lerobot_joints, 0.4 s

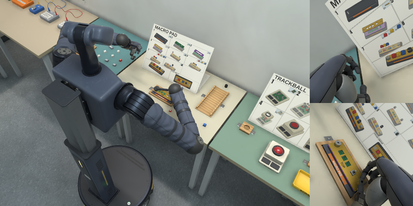R joints 20 46 -43 122 32 -66 27, 449 -157 21, 0 0 -100, 89 46 0, 5, tips 17 33 106, 19 59 108, 6 45 63, -10 43 56, -22 42 51. L joints 71 50 -84 116 39 -79 79, 536 189 113, 1 0 -100, -99 -15 -1, 17, tips 17 -24 106, 17 -70 108, 6 -43 74, -10 -40 66, -21 -39 59. Torso joints 697. Base. Camera -413 -671 1236, 50 37 -78, 59 -80 -1
{"right_j1.pos": 20.1, "right_j2.pos": 46.4, "right_j3.pos": -43.2, "right_j4.pos": 121.9, "right_j5.pos": 31.8, "right_j6.pos": -65.7, "right_j7.pos": 27.2, "right_grip.pos": 5, "right_thumb_x.pos": 17.3, "right_thumb_y.pos": 32.7, "right_thumb_z.pos": 106.4, "right_index_x.pos": 19.3, "right_index_y.pos": 59.3, "right_index_z.pos": 107.9, "right_middle_x.pos": 6.5, "right_middle_y.pos": 45.2, "right_middle_z.pos": 62.9, "right_ring_x.pos": -10.1, "right_ring_y.pos": 43.2, "right_ring_z.pos": 55.5, "right_little_x.pos": -21.9, "right_little_y.pos": 41.8, "right_little_z.pos": 50.7, "left_j1.pos": 71.2, "left_j2.pos": 49.7, "left_j3.pos": -84.3, "left_j4.pos": 116.1, "left_j5.pos": 38.9, "left_j6.pos": -78.7, "left_j7.pos": 79.1, "left_grip.pos": 18, "left_thumb_x.pos": 17.2, "left_thumb_y.pos": -24.3, "left_thumb_z.pos": 106.2, "left_index_x.pos": 17.0, "left_index_y.pos": -69.6, "left_index_z.pos": 107.8, "left_middle_x.pos": 6.2, "left_middle_y.pos": -43.4, "left_middle_z.pos": 73.9, "left_ring_x.pos": -10.3, "left_ring_y.pos": -40.3, "left_ring_z.pos": 65.8, "left_little_x.pos": -21.3, "left_little_y.pos": -39.3, "left_little_z.pos": 59.3, "t1.pos": 697.0, "forward.pos": 0.0, "left.pos": 0.0, "turn_left.pos": 0.0}

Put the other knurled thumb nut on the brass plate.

{"right_j1.pos": 15.2, "right_j2.pos": 25.2, "right_j3.pos": -41.8, "right_j4.pos": 122.0, "right_j5.pos": -5.5, "right_j6.pos": -102.2, "right_j7.pos": 66.9, "right_grip.pos": 0, "right_thumb_x.pos": 18.4, "right_thumb_y.pos": 38.2, "right_thumb_z.pos": 103.5, "right_index_x.pos": 19.3, "right_index_y.pos": 51.4, "right_index_z.pos": 104.3, "right_middle_x.pos": 6.5, "right_middle_y.pos": 44.5, "right_middle_z.pos": 62.7, "right_ring_x.pos": -10.2, "right_ring_y.pos": 43.5, "right_ring_z.pos": 55.3, "right_little_x.pos": -21.1, "right_little_y.pos": 40.9, "right_little_z.pos": 51.3, "left_j1.pos": 71.2, "left_j2.pos": 49.7, "left_j3.pos": -84.3, "left_j4.pos": 116.0, "left_j5.pos": 38.8, "left_j6.pos": -78.7, "left_j7.pos": 79.0, "left_grip.pos": 18, "left_thumb_x.pos": 17.6, "left_thumb_y.pos": -23.9, "left_thumb_z.pos": 106.2, "left_index_x.pos": 16.8, "left_index_y.pos": -70.1, "left_index_z.pos": 107.6, "left_middle_x.pos": 6.2, "left_middle_y.pos": -43.2, "left_middle_z.pos": 73.7, "left_ring_x.pos": -10.4, "left_ring_y.pos": -40.5, "left_ring_z.pos": 65.8, "left_little_x.pos": -21.0, "left_little_y.pos": -39.3, "left_little_z.pos": 59.3, "t1.pos": 697.0, "forward.pos": 0.0, "left.pos": 0.0, "turn_left.pos": 0.0}
